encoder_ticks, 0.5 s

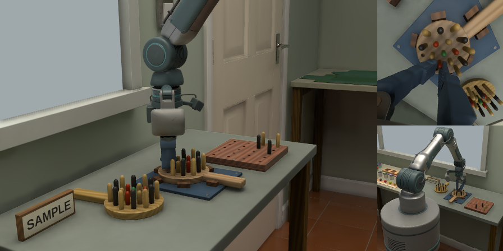R joints 6 59 83 1 38 -33, 660 -59 862, -1 2 -100, -44 90 2, 8. Torso joints 282. Base. Camera 236 839 1200, 37 -90 -25, -93 -38 -2
2113,2722,2989,2064,2485,1676,8,282,0,0,2048

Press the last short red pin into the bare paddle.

2112,2731,2984,2065,2480,1675,0,282,0,0,2048
